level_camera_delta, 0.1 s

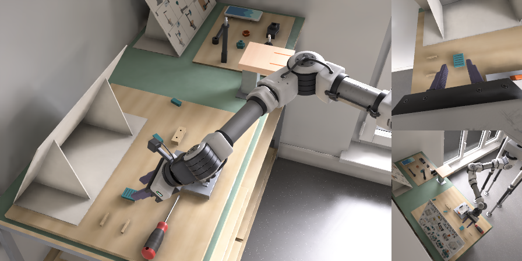R -144 922 741, -69 69 22, 31 1 95, 44. Base. Camera 1841, 0 70 72, 100 0 0

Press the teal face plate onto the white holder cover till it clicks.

R497503503501504502500 B500500500
